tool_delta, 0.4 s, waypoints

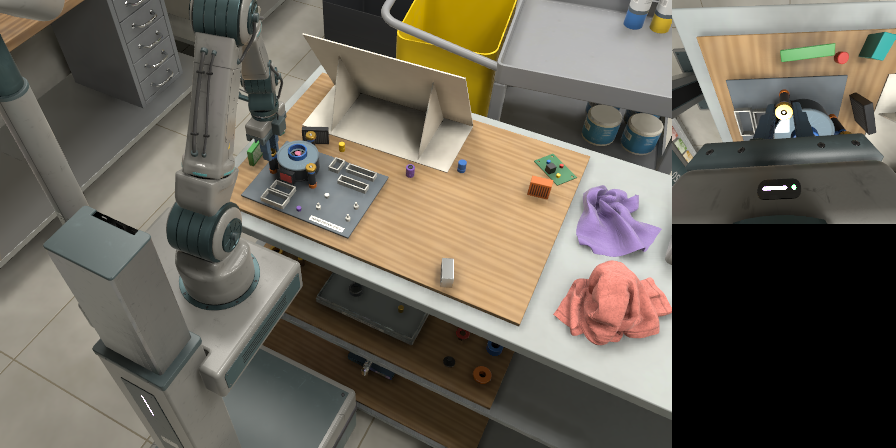R -197 1088 1148, 0 100 0, 43 0 90, 24. Base. Camera 1180, -3 77 64, 100 3 0

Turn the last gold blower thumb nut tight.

R501501499500501602485 B500500500
